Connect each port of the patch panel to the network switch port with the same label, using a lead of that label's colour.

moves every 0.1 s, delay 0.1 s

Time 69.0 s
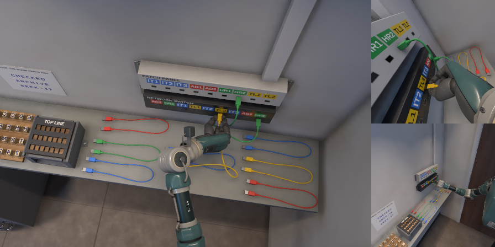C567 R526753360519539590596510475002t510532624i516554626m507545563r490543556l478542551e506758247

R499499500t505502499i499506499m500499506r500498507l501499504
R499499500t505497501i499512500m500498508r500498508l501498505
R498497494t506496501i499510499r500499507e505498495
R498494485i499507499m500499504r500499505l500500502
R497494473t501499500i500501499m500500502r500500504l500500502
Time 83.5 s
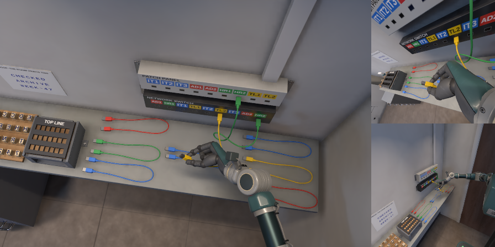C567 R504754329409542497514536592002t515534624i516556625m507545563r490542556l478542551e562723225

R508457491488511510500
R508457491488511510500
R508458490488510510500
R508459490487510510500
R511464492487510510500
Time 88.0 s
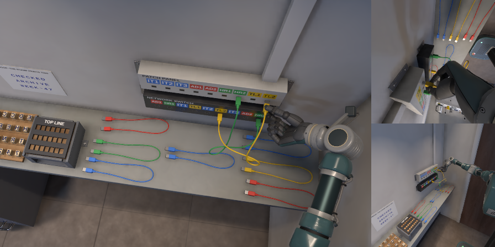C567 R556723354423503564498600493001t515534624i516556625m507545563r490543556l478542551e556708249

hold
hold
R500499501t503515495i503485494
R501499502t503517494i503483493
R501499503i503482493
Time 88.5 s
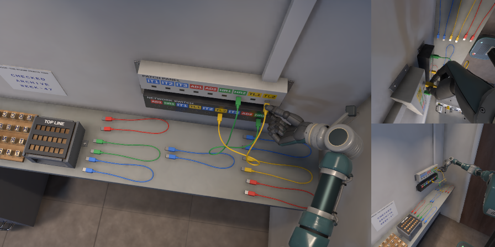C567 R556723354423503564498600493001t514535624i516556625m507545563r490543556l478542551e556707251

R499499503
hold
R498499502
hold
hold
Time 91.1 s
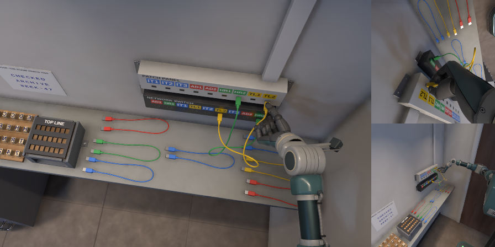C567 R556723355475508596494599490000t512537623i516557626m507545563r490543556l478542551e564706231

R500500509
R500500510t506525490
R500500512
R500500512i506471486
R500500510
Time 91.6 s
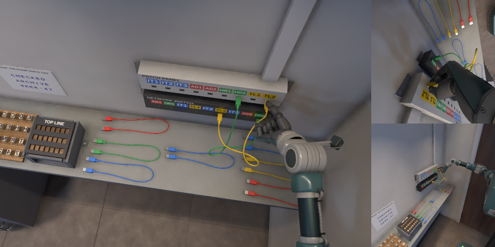C567 R557722356475508596494599490000t511537623i516557626m507545563r490543556l478542551e563707233

hold
R499501509500500500500
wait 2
R499500504t506522491i505474488m500500501l500500501
R499499499t505511496i502487494m500500503r500499504l500500503
R499499499t504497500i500501498m500497507r500497508l501498506
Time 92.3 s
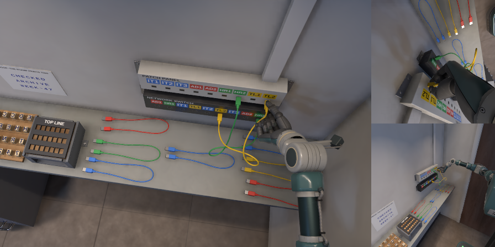C567 R557722356475509596494599490000t511537623i516557626m507545563r490543556l478542551e564706233

R499499499t503492501i499507499m499499509r500498505
R500499493t503492501i499507500m499499507r500499503l500499503
R501499483t502494501i499506501m500500504r500500504l500500502
R500497470502497497500t501498500i500502500m500500502
R499495460503494494500r500500503l500500502
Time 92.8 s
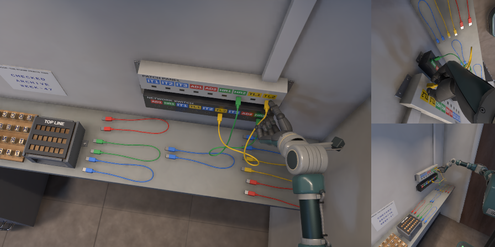C567 R558722352475508596495599490011t515529624i515565625m506543574r490540565l478540557e566705225

R497495452505491491500t499501500i500499500
R494494449506489488500
R489494453507487487500l501499501
R484495461507487488500
R475498475507487488500
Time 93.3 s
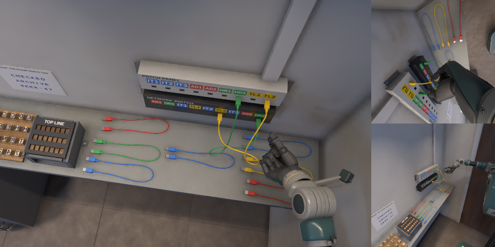C567 R555719327459505591514599502010t515529624i515564625m506544574r490540566l479539559e568694199

R466500487506487487500
R458502498506487487500
R454502505507488488500
R452502507507488488500
R451503507507487488500
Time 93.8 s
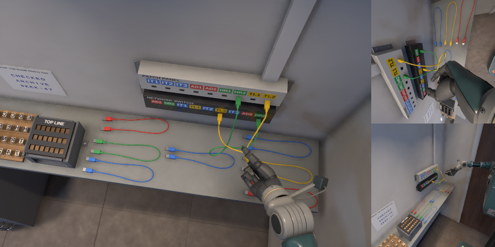C567 R534720324440506580534592519009t515529624i515564625m506544574r490540567l479539560e568695200

R451505507507487487500
R452508508507488487500
R452512508507488488500e499515526
R453516509507488488500e498516527
R453519509507488488500e496519529
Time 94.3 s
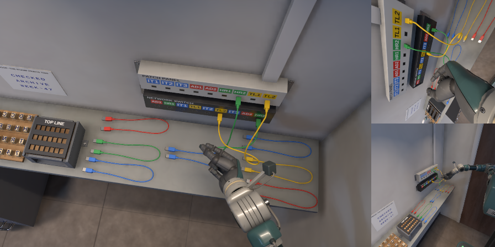C567 R509725328425512565547579540009t515529624i515564625m506544574r490540567l479539560e568704214

R454525510506488488500e493522532
R455528510506488488500
R456530510507488488500
R457530510507489488500
R457530510507489488500
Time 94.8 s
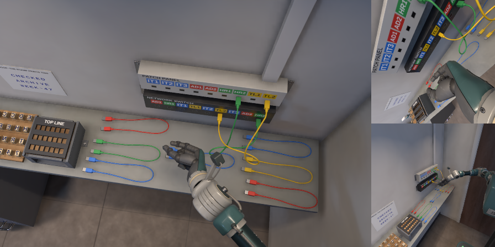C567 R485740333416523549551561560009t515529624i515564625m506544574r490540567l479539560e562717231

R456530510506489488500
R456531510506489488500e479521531
R456530511507488488500
R456529511507488488500
R456530510506489488500
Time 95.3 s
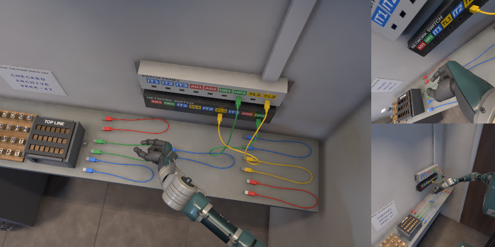C567 R462757339413537534548542577009t515529624i515564625m506544574r490540567l479539560e550730248

R456530510506489488500
R456530510507489488500e470513527
R456530510507489488500e469510527
R458530510507488488500
R461530509507488488500
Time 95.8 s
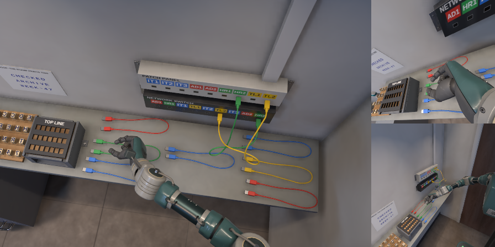C567 R439774344417552520536522590009t515529624i515564625m506544574r490540567l479539560e533737263

R470530507507488488500
R479531504507489488500
R489531502507489487500e485498512
R495529500506489488500
R499518500504493493500
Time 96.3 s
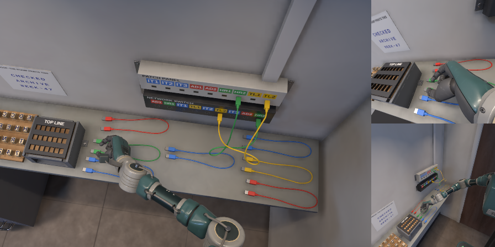C567 R427791347428568511518504598009t515529624i515564625m506544574r490540567l479539560e522738270

hold
R499500498500500499500
hold
hold
hold
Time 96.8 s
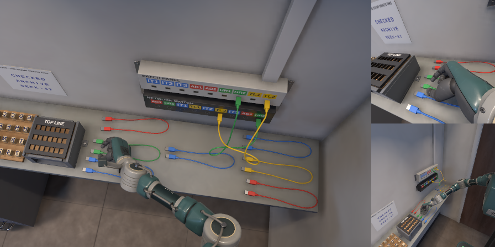C567 R428794347430571509514501599009t515529624i515564625m506544574r490540567l479539560e522738270

hold
hold
R498500499
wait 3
R494505502t500497500i500503500
R489512505
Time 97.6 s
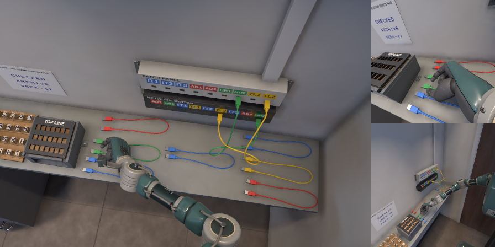C567 R427795347430571509514501599010t515529624i515564625m506544574r490540567l479539560e521739271

R488515505
R492513504
R495511501
R497510499
hold
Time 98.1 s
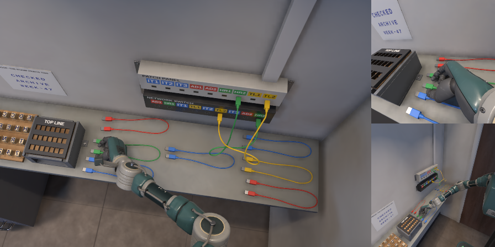C567 R423802349430571509514501599014t515527624i515567625m506544574r490540567l479539560e515743271

hold
hold
R499501499500498500500t500505500i500495500
R499502498500497500500
Rt500505500i500495500
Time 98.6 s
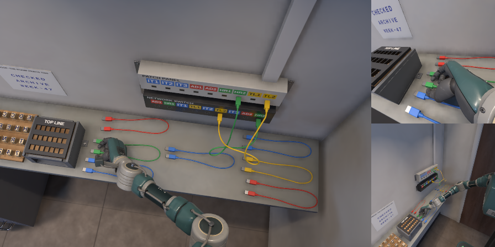C567 R423803349430571508512501599009t516530624i516564626m506544574r490540567l479539560e515742271

Rt499504500i500494500
Rt499504500i500494500
Rt499504500i500494500
Rt499501500i500497499
Rt500506498i501492497m500500499r500500499l500500499
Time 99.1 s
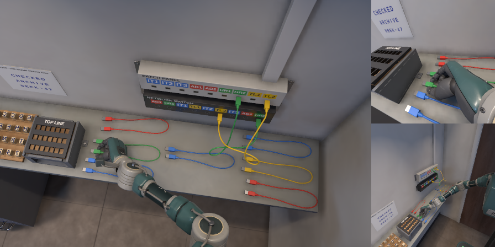C567 R423803349430571508512501599003t516533625i516559626m506544574r490540567l479539560e515742271

Rt500511496i502487495m500500497r500500497l500500497
R499499499t500515495i502485495l501500497
R499485499500502499500m500500497r500500497
R500469498500505500500t500512496i502488496m500500497r500500497l501501497e510490502
R505460497500510500500t501508498i501492498m500500497r500500497e513491499
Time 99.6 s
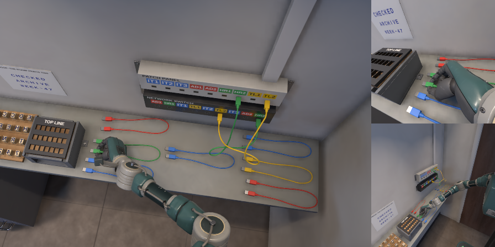C567 R423797349430571510515501599002t515534624i516558626m506544570r490540563l479539556e517740272

R512460495500515500500t501506498i501494498m500500497r500500497l500500498e513497494
R518466494500518500500t501507498i501493497m500500497r500500497l500500498e513502491
R523475493499519500500t501508498i502491497m500500497e512504490
R526481493499519499500t501510497i502490497m500500497r500501498l500501498e510504490
R527483493500519499500t502512496i502489496m500500497e509503491
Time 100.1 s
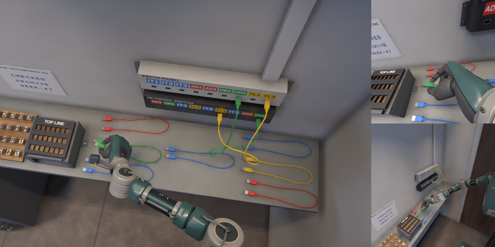C567 R434780347437571530545502589002t515534624i516558626m506544566r490540559l479540553e524741267

R527484493500519500500t502513496i502487495r500501498e508503492
R527484493499519500500t502514496i502486495m500501498l500501499e506502494
R527484493499519500500r499501499e505501496
R526484494500519500500e503500498
R526484494499519499500r499501499
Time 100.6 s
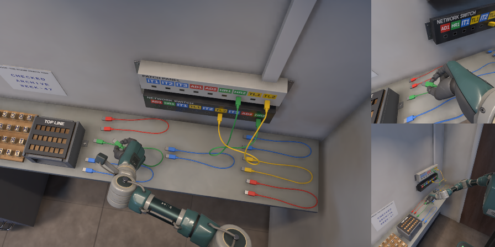C567 R450771344451571550573502568002t516534624i516558626m506545563r490541557l478542551e527742264

R527484494499519499500
R526484493499518500500
R526484493500518500500
R527484494500519499500e499497503
R526483495499519499500e498495505
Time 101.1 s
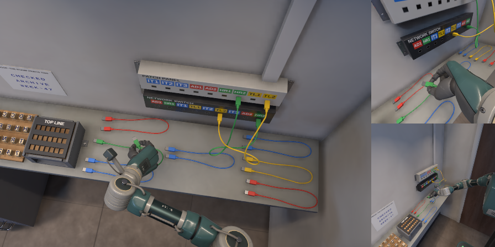C567 R466763341471572563592502539002t516534624i516558626m506545563r490542556l478542551e528741264

R525483496499519500500e497496506
R525484497499519500500e496497506
R525485503499519499500e494496508
R523486511499519499500e490494511
R517491522500517500500t502512496i502488495r500501499e485493515
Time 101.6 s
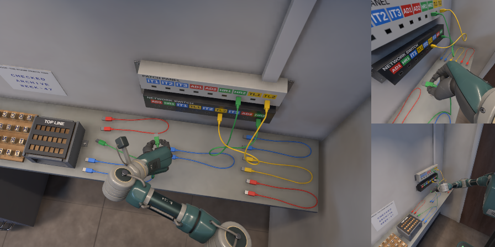C567 R481754343495573568600503505002t516534624i516558626m506545563r490542556l478542551e525739268

R511495532500514500500t502507498i501492497e481492518
R507497537500511499500t501506498i500494498r500501500e478490519
R504498535500509499500i500493498m500499501r500500501l500500501e478490518
R501499521500505500500t501509497i501491497
Rt501510497i502489497
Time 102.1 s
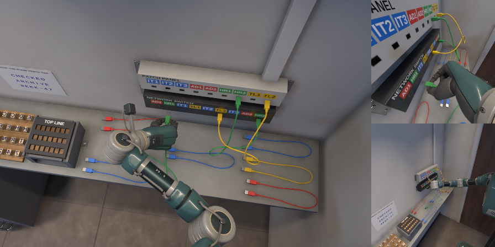C567 R485753360508574567599502486002t516534624i516559626m506544564r490542557l478542552e515735276

Rt501508498i502491497m500501499r500501499l500500499
Rt500506499i501493498m500501500l501500500
Rm500500501r500500501
hold
Rt501507498l500499501
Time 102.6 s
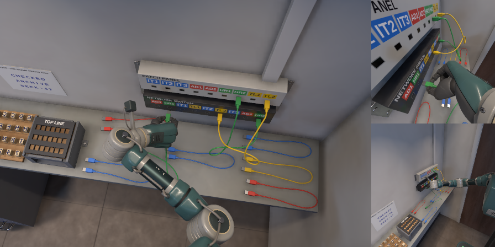C567 R485753360508574567599502486003t516534625i516558626m507545564r490543557l479542552e515735276

hold
hold
R499499502502501497500
R500500504504501496500
R499500504503500497500
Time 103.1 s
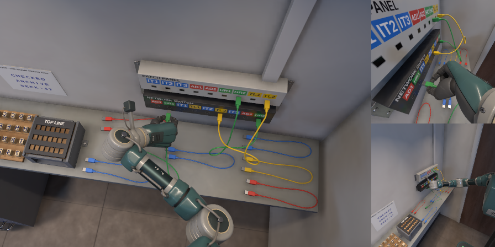C567 R486753361510572569599500485003t516534624i516558626m507544564r490542558l478541552e514735277

R500500503
R500499503
R499499503
R499498502
R499499502
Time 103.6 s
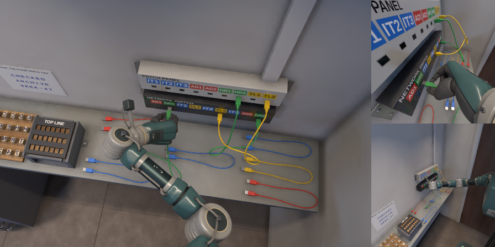C567 R486753363511571570599499486003t516534624i516558626m507544564r490542558l478541552e513734277

hold
Rt501507498
Rt501509497i501491497
Rt502510497i502490497m500500499r500500499l501501499
Rt502511496i502488496
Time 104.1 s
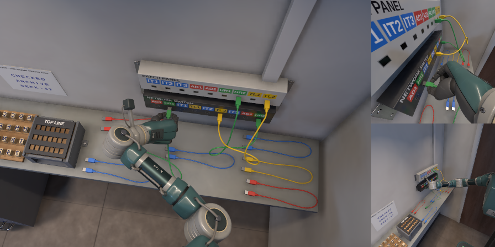C567 R486753363511571570599499486002t516534624i516558626m507544564r490542558l478541552e513734277

R499499501t502514495i502485494l500501499
R499498502t503516494i503483493r500501499
R498498503501501499500m500501499
R498500503507502498500
R498502503514502497500
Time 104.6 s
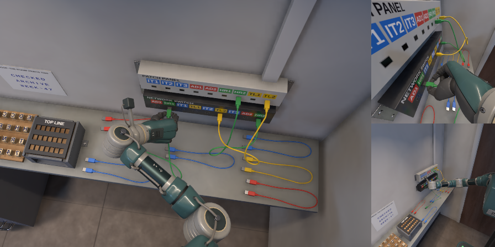C567 R486753364513568572599498484002t516535624i517558625m507545563r490543556l478542551e512735277

R498503502518503497500
R498502501519503497500e494518491
R498502501519504496500e490522489
R498503500517504496500t502515495i503482493e489521489
R498502501511502498500
